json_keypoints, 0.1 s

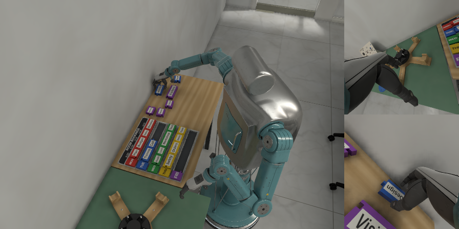R 327 -679 41, 4 -2 -100, 86 -50 4, 34, tips 15 13 124, 15 81 125, 7 43 74. L 402 237 227, 0 0 -100, -100 0 0, 96, tips 15 12 123, 21 -106 124, 4 -106 125. Base. Camera 655 804 1450, -18 -64 -75, -96 29 -2
{"right": {"points": [322.3, -676.5, 160.5, 303.5, -665.2, 39.5, 350.5, -692.5, 41.9], "thumb": [15.1, 12.5, 124.4], "index": [14.8, 80.6, 125.1], "middle": [6.6, 43.2, 73.8]}, "left": {"points": [401.7, 237.4, 347.1, 343.7, 237.5, 227.1, 459.7, 237.5, 227.1], "thumb": [15.2, 12.0, 123.1], "index": [21.2, -105.7, 124.2], "middle": [4.1, -106.2, 125.3]}, "base": [0.0, 0.0, 0.000]}

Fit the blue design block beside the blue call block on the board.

{"right": {"points": [324.5, -676.0, 152.5, 305.8, -664.7, 31.5, 352.6, -692.0, 33.8], "thumb": [15.3, 12.7, 124.4], "index": [14.8, 80.8, 125.1], "middle": [6.6, 43.7, 73.4]}, "left": {"points": [401.6, 237.5, 347.0, 343.6, 237.5, 227.0, 459.6, 237.5, 227.0]}}
